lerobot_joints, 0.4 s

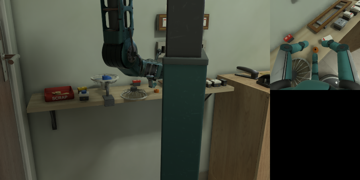R joints 111 -5 81 99 -43 36, 19 -458 82, -9 -83 -56, -69 46 -56, 44, tips 0 -30 152, 27 15 152, -26 15 152. Torso joints 756. Base. Camera -126 700 365, 21 -94 -28, -98 -21 -1
{"j1.pos": 110.7, "j2.pos": -4.8, "j3.pos": 80.9, "j4.pos": 99.4, "j5.pos": -43.3, "j6.pos": 35.9, "grip.pos": 30, "thumb_x.pos": 0.0, "thumb_y.pos": -30.0, "thumb_z.pos": 152.1, "index_x.pos": 26.6, "index_y.pos": 15.3, "index_z.pos": 152.0, "middle_x.pos": -26.4, "middle_y.pos": 15.2, "middle_z.pos": 152.1, "t1.pos": 755.9, "forward.pos": 0.0, "left.pos": 0.0, "turn_left.pos": 0.0}

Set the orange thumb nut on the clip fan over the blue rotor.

{"j1.pos": 109.6, "j2.pos": -4.3, "j3.pos": 82.8, "j4.pos": 92.8, "j5.pos": -41.0, "j6.pos": 44.4, "grip.pos": 30, "thumb_x.pos": 0.0, "thumb_y.pos": -30.1, "thumb_z.pos": 152.1, "index_x.pos": 26.2, "index_y.pos": 15.4, "index_z.pos": 151.9, "middle_x.pos": -27.0, "middle_y.pos": 15.5, "middle_z.pos": 152.1, "t1.pos": 755.9, "forward.pos": -0.1, "left.pos": 0.0, "turn_left.pos": 0.0}
